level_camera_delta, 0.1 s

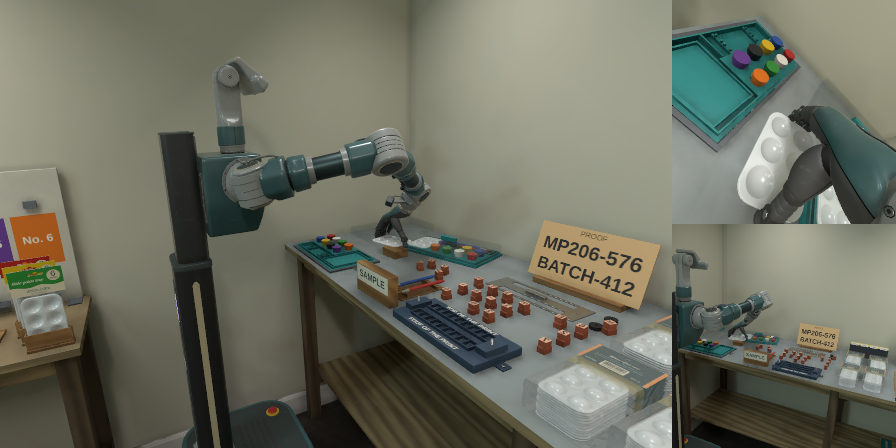R 175 434 1388, 0 100 0, -59 0 81, 96, tips 16 -22 118, 21 115 119, 4 114 121, -13 115 117, -28 105 102. Base. Camera 488, -1 25 97, 100 4 0

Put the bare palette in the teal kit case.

R492498498500473500500t499508503i500491503m500494501r500498501l500500501 B500500500
